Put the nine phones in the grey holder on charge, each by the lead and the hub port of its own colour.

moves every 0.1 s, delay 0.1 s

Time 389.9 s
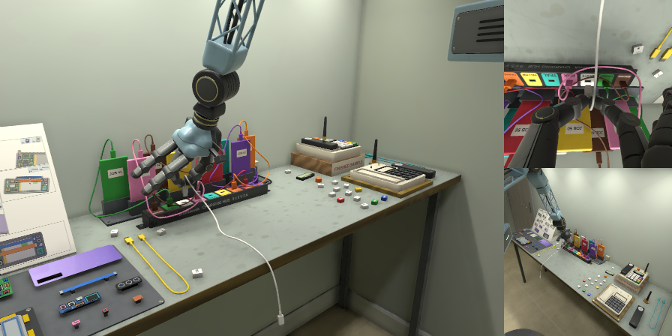C517 R459579479467589530424494435001t500489676i530624657m500513678r470626655e528417420

R500507501501498502500
R500510502501498502500
R499509502
R500506501500499501500
hold
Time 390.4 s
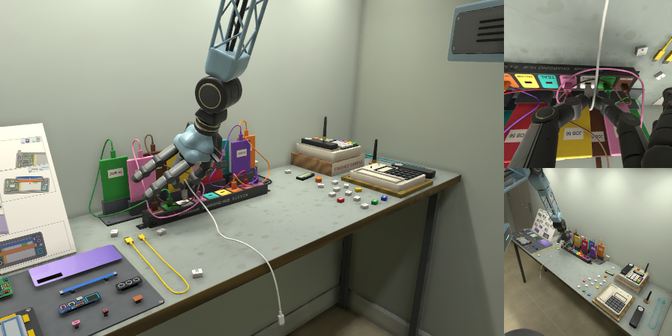C517 R458582479464588530426493433001t500489676i530624657m500513678r470626655e527420422

hold
hold
hold
hold
R499500501500499499500
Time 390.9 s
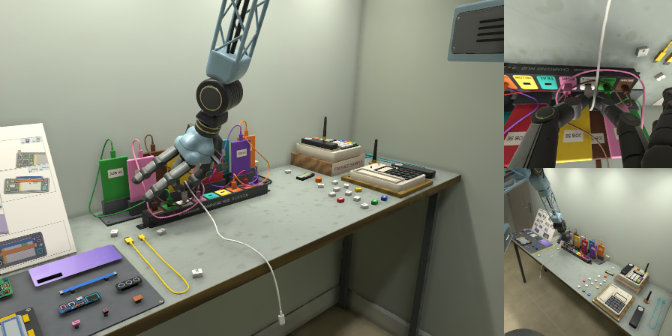C517 R458583479463588530426492433001t500489676i530624657m500513678r470626655e528420423

R498502501
R498503501500499499500
R499503501
R500502501
R500503500
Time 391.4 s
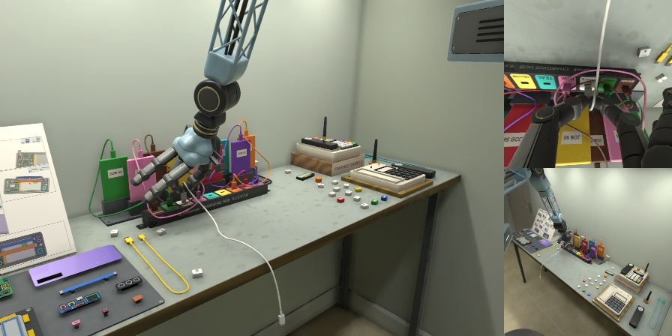C517 R458584480464589530427493432001t500489676i530624657m500513678r470626655e527422423

R500504500
R500504500t500501499m500494498
R501504500t500501498m500491496
Rt500502498
Rt500503498
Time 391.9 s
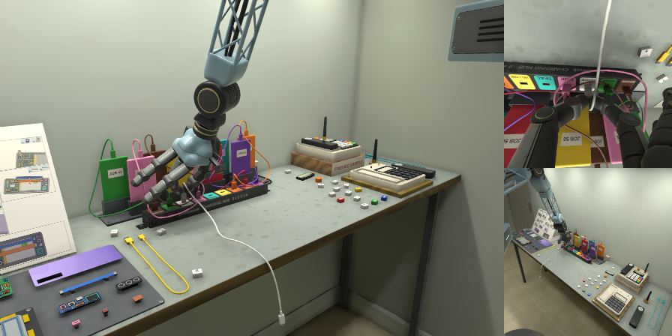C517 R457585480464588530427493432001t500488675i530624657m500512678r470626655e527422424

Rt500505498
Rt500506498
hold
R501503500
R501504499501501499500
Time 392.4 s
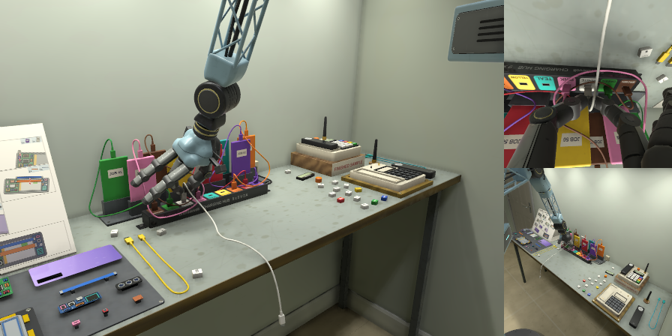C517 R457585480464588530427493432001t500488675i530624657m500512678r470626655e527423424

R501505498502503499500
R500506498502502499500
R501507500
R501507501t500501500m500495499
R501507501t500502501m500494499
